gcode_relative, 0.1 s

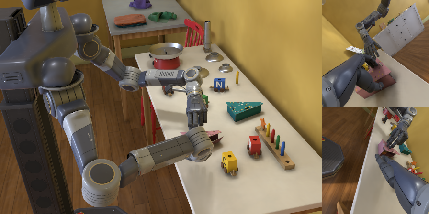R 453 -205 34, 0 -4 -100, 11 99 -4, 30, tips 56 104 75, 27 144 96, 5 154 101, -17 145 97, -40 123 85. L 473 14 56, -3 -46 -89, 4 89 -46, 54, tips 15 -12 125, 24 -81 125, 7 -82 126, -10 -41 66, -22 -39 60. Base. Camera 354 -1183 876, 0 86 -50, 100 -4 -6

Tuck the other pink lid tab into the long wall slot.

T1 G91 G1 X12.2 Y1.8 Z0.0 A-0.8 B0.1 C3.8 S29.9
T2 G91 G1 X1.9 Y-0.8 Z-1.3 A-1.0 B-0.2 C0.0 S53.7
